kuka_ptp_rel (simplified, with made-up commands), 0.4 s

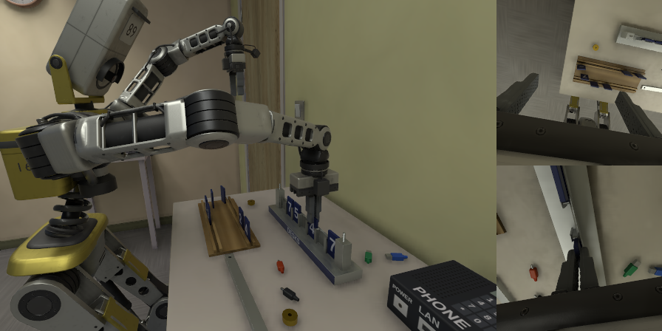R joints 101 24 -119 58 -68 75 -63, 581 -209 83, 0 0 -100, 100 3 0, 5. L joints 142 19 -126 59 -42 104 -150, 480 180 411, 0 0 -100, 0 -100 0, 110. Torso joints 361. Base. Camera 278 -754 392, 23 94 -26, 97 -25 -4

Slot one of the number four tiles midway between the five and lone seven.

R: PTP_REL {A1 0.11, A2 -0.01, A3 -0.02, A4 0.12, A5 -0.05, A6 0.01, A7 0.16}
R: GRIP(21.8)
